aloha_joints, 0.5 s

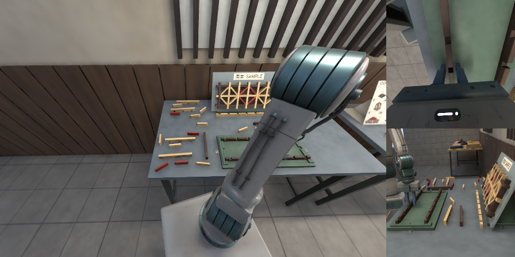R joints 51 16 -14 128 6 36 -145, 229 -336 33, 0 0 -100, 97 -26 0, 24. Torso joints 451. Base. Camera 0 127 622, 66 -19 -73, -28 -96 0
[0.894, 0.281, -0.238, 2.237, 0.112, 0.633, -2.522, 0.22, 0.451, 0.000, 0.000, 0.000]

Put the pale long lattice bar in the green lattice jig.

[0.847, 0.241, -0.224, 2.123, 0.101, 0.766, -2.445, 0.22, 0.451, 0.000, 0.000, 0.000]
